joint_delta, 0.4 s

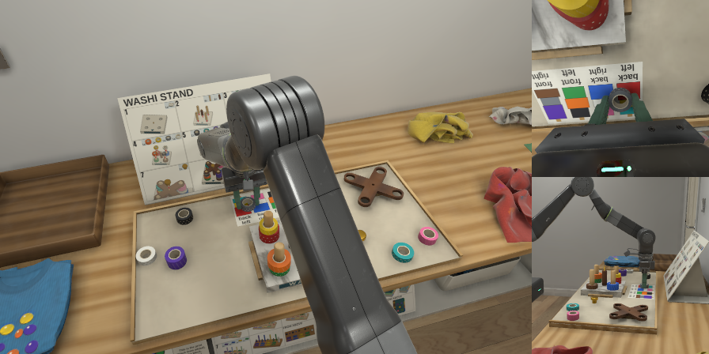R joints -13 58 63 0 60 13, 682 81 32, 0 0 -100, 0 100 0, 39. Torso joints 428. Base. Camera 19 176 741, 72 -16 -68, -25 -97 -3

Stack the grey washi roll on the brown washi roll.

R509411551500538497496 B500500500
